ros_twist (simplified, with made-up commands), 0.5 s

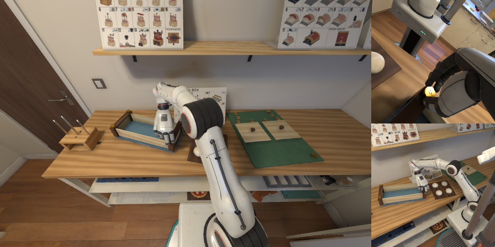R 513 251 1008, 0 -2 -100, -100 -8 0, 20, tips 20 45 177, 34 88 178, 9 86 177, -14 61 79, -31 60 72. Base. Head 0 44. Camera 25 158 1615, 72 0 -70, 0 -100 0

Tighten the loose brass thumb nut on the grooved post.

twist: {linear: {x: 0.002, y: 0.002, z: 0.015}, angular: {x: 0.00, y: -0.01, z: 0.87}}
gripper: {position: 0.028}
thumb: {thumb_x: 0.000, thumb_y: -0.012, thumb_z: -0.001}
index: {index_x: 0.000, index_y: 0.009, index_z: 0.001}
middle: {middle_x: 0.000, middle_y: 0.009, middle_z: 0.001}
ring: {ring_x: 0.000, ring_y: 0.000, ring_z: 0.000}
little: {little_x: 0.000, little_y: 0.000, little_z: 0.000}
cmd_vel: {linear: {x: 0.000, y: 0.000}, angular: {z: 0.000}}
head: {pan: 0.00, tilt: 0.00}
